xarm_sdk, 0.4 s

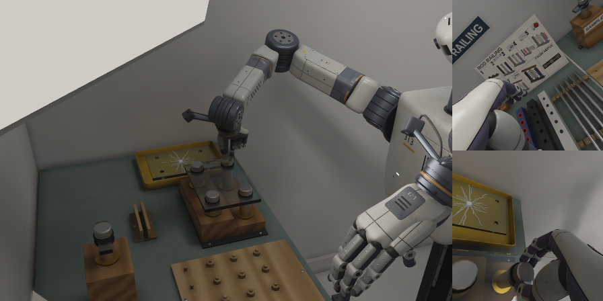R 463 -370 924, 0 0 -100, -47 -88 0, 27, tips 14 25 124, 24 67 125, 6 68 125, -10 42 56, -22 42 51. L 460 306 1134, 0 0 -100, -100 0 0, 96, tips 15 12 123, 21 -106 124, 4 -106 125, -13 -107 122, -28 -104 102. Base. Camera 798 692 1596, -26 -83 -50, -96 30 0
right.set_servo_cartesian([462.7, -370.2, 923.9, 179.8, -0.3, -27.9])
right.set_gripper_position(242)
right.move_thumb(14.1, 25.1, 124.0)
right.move_index(23.9, 67.0, 125.5)
right.move_middle(5.8, 67.8, 125.0)
right.move_ring(-10.0, 42.2, 56.2)
right.move_little(-21.7, 41.6, 50.9)
left.set_servo_cartesian([460.4, 306.3, 1134.2, 179.9, 0.0, -90.0])
left.set_gripper_position(850)
left.move_thumb(15.1, 12.0, 123.1)
left.move_index(21.1, -105.7, 124.2)
left.move_middle(4.0, -106.2, 125.3)
left.move_ring(-12.5, -106.9, 121.5)
left.move_little(-28.1, -104.4, 102.2)
base.move(0.0, 0.0, 0.0)

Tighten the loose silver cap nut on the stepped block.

right.set_servo_cartesian([462.6, -370.5, 923.9, 180.2, 0.0, 11.3])
right.set_gripper_position(403)
right.move_thumb(15.2, 16.1, 124.0)
right.move_index(23.7, 77.3, 125.6)
right.move_middle(5.8, 76.7, 125.1)
right.move_ring(-10.0, 41.7, 59.7)
right.move_little(-21.7, 41.1, 53.9)
left.set_servo_cartesian([459.6, 305.6, 1135.2, 180.0, -0.1, -90.0])
base.move(0.0, 0.1, 0.0)
